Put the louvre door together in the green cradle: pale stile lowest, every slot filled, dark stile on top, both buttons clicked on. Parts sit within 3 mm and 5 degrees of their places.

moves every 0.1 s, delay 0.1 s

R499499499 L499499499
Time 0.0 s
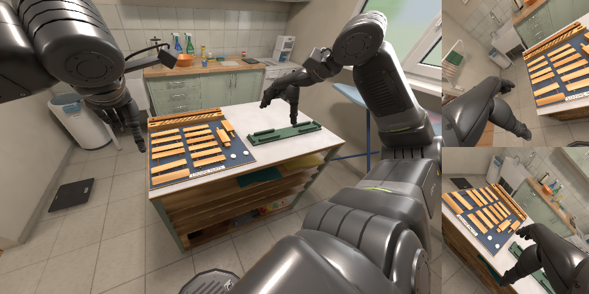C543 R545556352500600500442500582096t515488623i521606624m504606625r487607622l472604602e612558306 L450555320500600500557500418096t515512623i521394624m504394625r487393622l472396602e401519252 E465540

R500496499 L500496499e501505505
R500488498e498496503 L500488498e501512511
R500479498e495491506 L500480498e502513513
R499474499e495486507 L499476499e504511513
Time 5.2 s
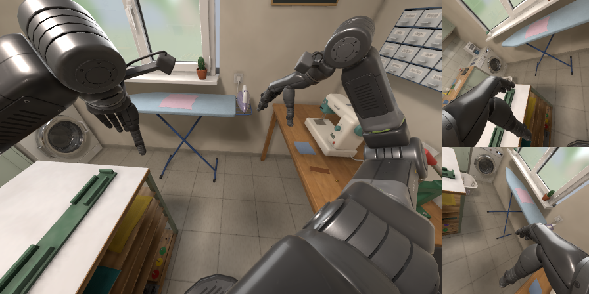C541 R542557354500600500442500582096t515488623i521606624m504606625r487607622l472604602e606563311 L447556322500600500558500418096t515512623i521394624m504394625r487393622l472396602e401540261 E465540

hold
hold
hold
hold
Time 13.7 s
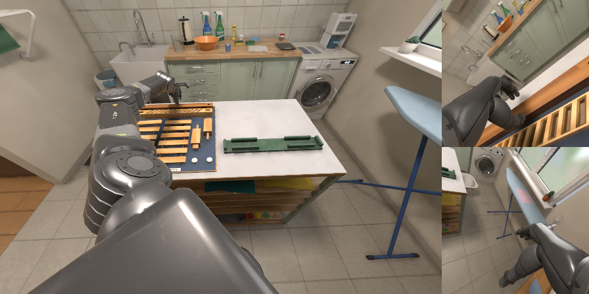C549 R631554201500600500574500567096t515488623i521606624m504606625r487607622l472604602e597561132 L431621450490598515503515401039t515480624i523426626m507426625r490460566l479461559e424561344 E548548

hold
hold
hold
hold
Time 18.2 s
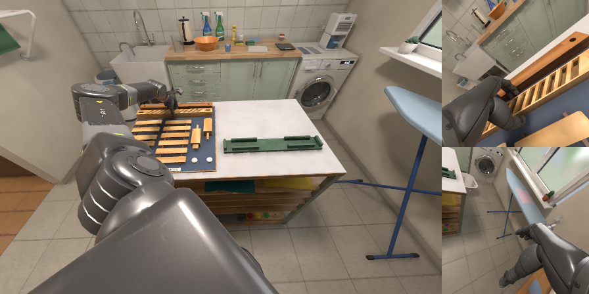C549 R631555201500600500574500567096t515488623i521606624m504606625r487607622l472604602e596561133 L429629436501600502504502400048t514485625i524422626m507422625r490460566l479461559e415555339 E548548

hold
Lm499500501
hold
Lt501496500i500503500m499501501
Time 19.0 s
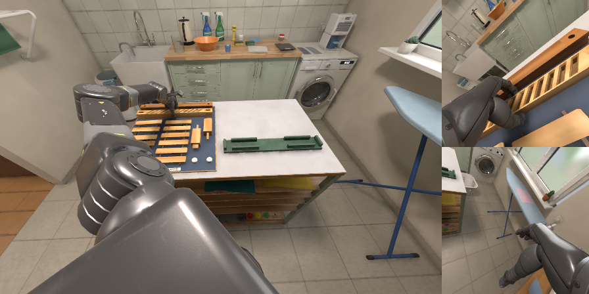C549 R631554201500600500574500567096t515488623i521606624m504606625r487607622l472604602e597561132 L429632435500600501504501400037t515479625i524427626m506427625r490460566l479461559e415556339 E548548

Lt500501500i500506500
Lt500495499i500503499m500503499
Lt501486497i499506498m500509498r500500497l500500498
Lt502476493i499510497m499512496
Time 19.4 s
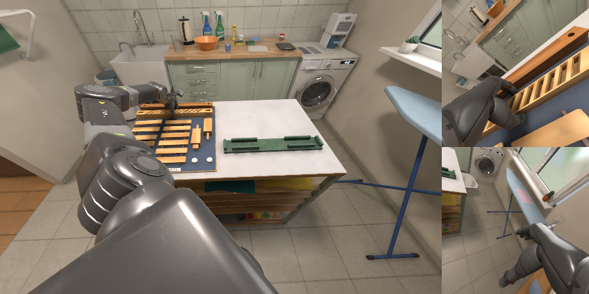C549 R631554201500600500574500567096t515488623i521606624m504606625r487607622l472604602e597561132 L429632435500600500504500400034t515478624i524429625m507429625r490460566l479461559e415556339 E548548

Lt502475493i499512497m499511497r500500497l501500497
L501497500t502475493i499512497m499511497r500500497
L501488500r500500497l501500498
L504479499r500500497l500500498
L517474493r500500497l500500498
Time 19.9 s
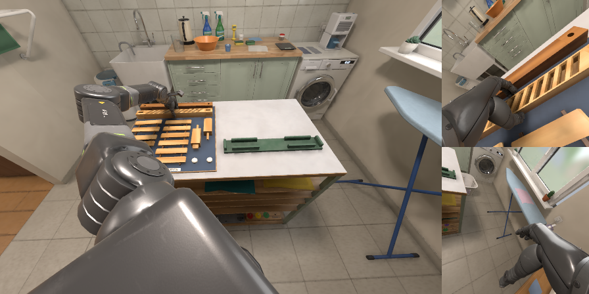C549 R631554201500600500574500567096t515488623i521606624m504606625r487607622l472604602e597561132 L429630435500600500504500400033t515477624i524430625m506430625r490460561l479461556e415554338 E548548

L534475485
L547478478r500499497l500499498
L552482476
L555487475
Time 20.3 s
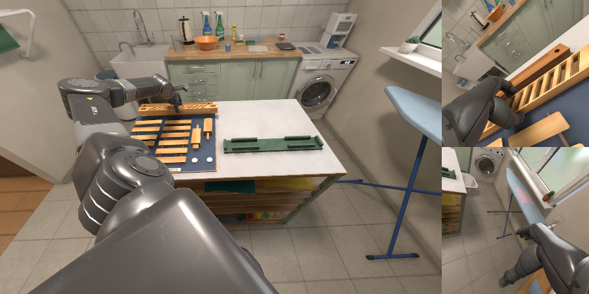C549 R631554201500600500574500567096t515488623i521606624m504606625r487607622l472604602e597561132 L442621429500600500504500400033t515477624i524430625m506430625r490460558l479460553e412549335 E548548

L555489475r499499499l500499498
L556491475
L555492475
L556493475i498513497r500499499
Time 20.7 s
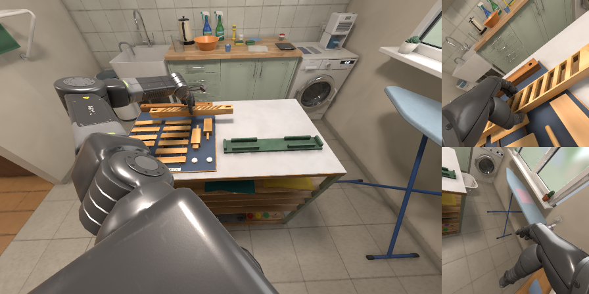C549 R631554201500600500574500567096t515488623i521606624m504606625r487607622l472604602e597561132 L464617419500600500504500400033t515477624i524430625m506430625r490459557l478459551e413551337 E548548

L556493475
L556494474499501500500
L555496474
L556496475e529520516
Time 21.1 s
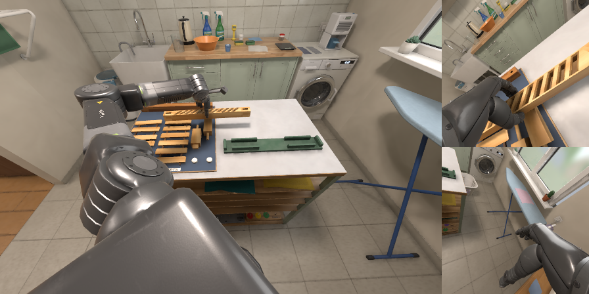C549 R631554201500600500574500567096t515488623i521606624m504606625r487607622l472604602e597561132 L485615408500600500503500400033t515477624i523430625m506430625r490458556l478459551e421559342 E548548

L556497475
L556497475
L556499474
L555499475
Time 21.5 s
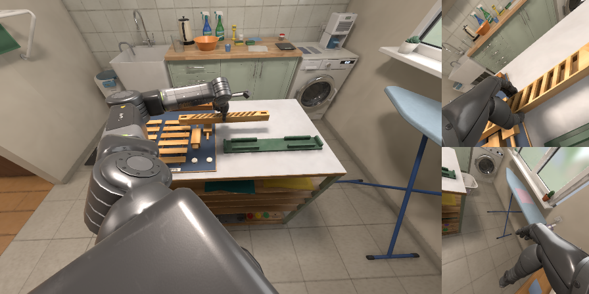C549 R631554201500600500574500567096t515488623i521606624m504606625r487607622l472604602e596561132 L507615398500600500503500400033t515477624i523430625m506430625r490458556l478459551e435568348 E548548

L555499474
L554501474e549516508
L554502475e550513506
L554503475e552512503
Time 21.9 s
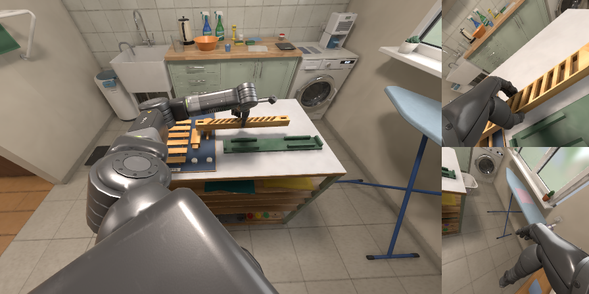C549 R631554201500600500574500567096t515488623i521606624m504606625r487607622l472604602e596561132 L529615388500600500503500400033t515477624i523430625m506430625r490458556l478459551e454575351 E548548

L554504475e553513499
L553507475e553511496
L551510476e551510493
L540512481e540509492
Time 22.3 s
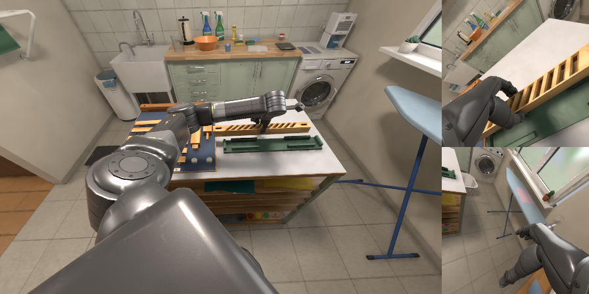C549 R631554201500600500574500567096t515488623i521606624m504606625r487607622l472604602e596561132 L550618378500600499503500400032t515477624i523430625m506430625r490458556l478459551e474579350 E548548

L527512487e527507492
L513508494
Lm500512496r500499499
hold
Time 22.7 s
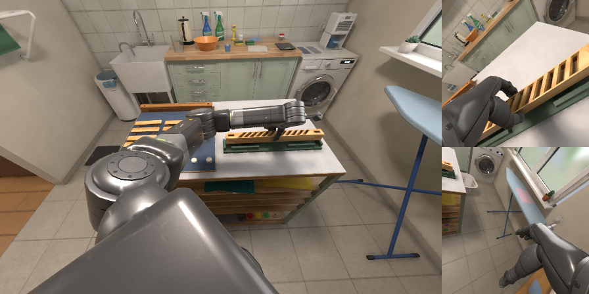C549 R631555201500600500574500567096t515488623i521606624m504606625r487607622l472604602e596561133 L560622374500600500503500400032t515477624i523430625m506430625r490458556l478459551e481582348 E548548

hold
hold
hold
hold
L497498500
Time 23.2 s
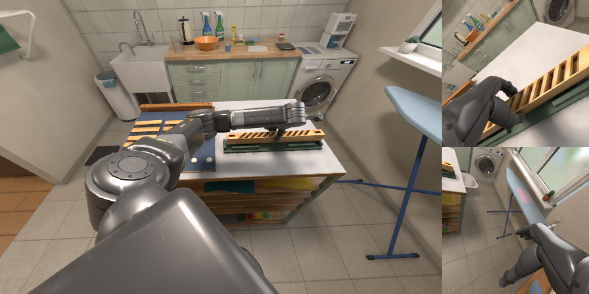C549 R631555201500600500574500567096t515488623i521606624m504606625r487607622l472604602e596561132 L560622373500600500503500400032t515477624i523430625m506430625r490457556l478459551e482582348 E548548

hold
L497499501
hold
hold
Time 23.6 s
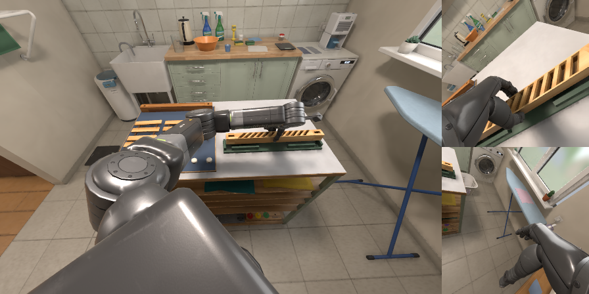C549 R631555201500600500574500567096t515488623i521606624m504606625r487607622l472604602e596561132 L560623374500600500503500400032t515477624i523430625m506430625r490457556l478459551e481582348 E548548

L499498500
hold
L499499499501499501500
L499500499
L499502500
L499505501
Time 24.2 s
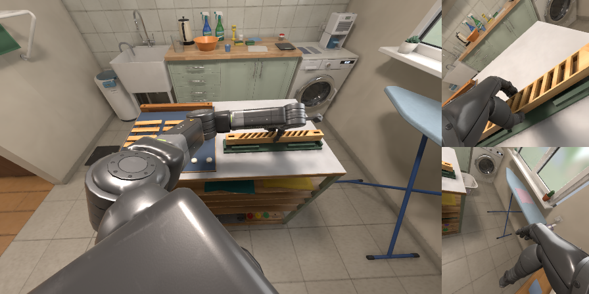C549 R631555201500600500574500567096t515488623i521606624m504606625r487607622l472604602e596561132 L560623373499600501504501400032t515477624i523430625m506430625r490457556l478459551e482582348 E548548

L499510500
L499514500
L499515500
L499513500501500500500
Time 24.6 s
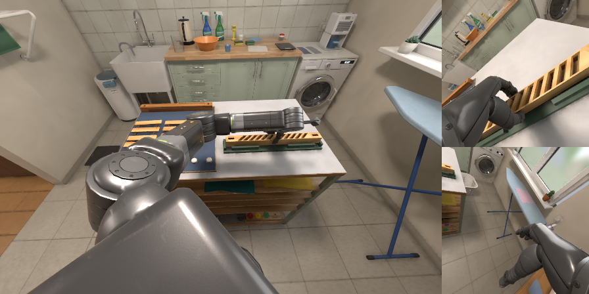C549 R631555201500600500574500567096t515488623i521606624m504606625r487607622l472604602e596561133 L560628373499600500504500400032t515477624i523430625m506430625r490457556l478459551e482584347 E548548

L498507500
hold
hold
hold
Lt501479494i499510497m500510496
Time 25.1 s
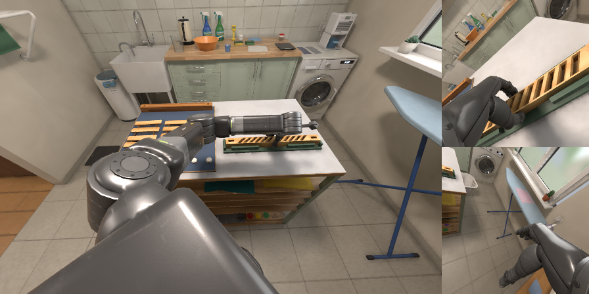C549 R631555201499600500574500567096t515488623i521606624m504606625r487607622l472604602e596561132 L560631373499600501504501400033t515478624i523430625m507430625r490457556l478459551e481585346 E548548

Lt500491498i500504499m500504498
Lt500501500i500499500m500499500
Lt500501500
Lt500501500i500498500m500499500
Lt500502500i500498500m500498500
Lt500504500i500496500m500495500r500500501
L500497501t500509500i500491500m500490500r500501502l501502503
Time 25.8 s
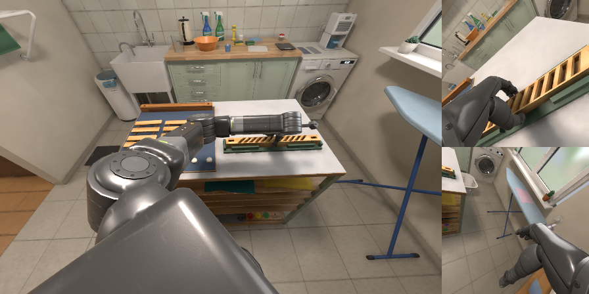C549 R631555201500600500574500567096t515488623i521606624m504606625r487607622l472604602e596561133 L560630374499600501504501400039t516481624i524427625m507427625r490457556l478459551e481585347 E548548

L500489501t500509500i500490500m500491500r500502506l500502505
L499479503500501500500i500493500m500494500r500501504l500501504
L493473517500507500500r500503504l500500502
L487472533499513500500r500502504l500500502e478480512
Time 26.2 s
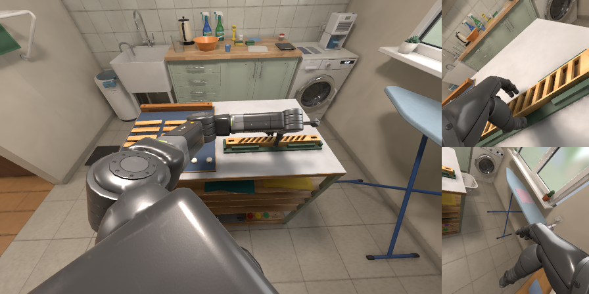C549 R631555201500600500574500567096t515488623i521606624m504606625r487607622l472604602e596561133 L560625374499600501502501400057t515490624i524417626m507417625r490459561l478460555e480582348 E548548

L481475545499517500500e470478513
L476478549500518500500
L472481548500519499500r500499501l501500502
L468482546500519499500r500499501
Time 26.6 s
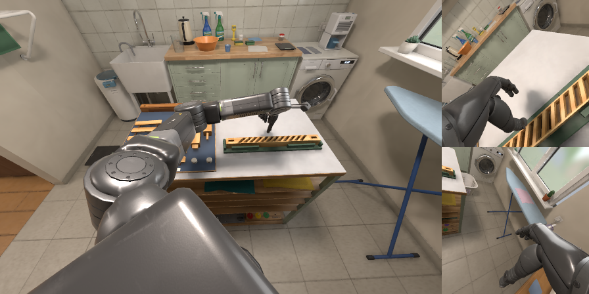C549 R631555201500600500574500567096t515488623i521606624m504606625r487607622l472604602e596561132 L552616391499600501480501402058t515490624i524417626m507417625r490461564l478461557e468575352 E548548

L463484542500519500500r500499501
L459486540500519500500r500500501l500500501
L454489537500520500500t500499500r500500501l500500501
L452491533500520499500
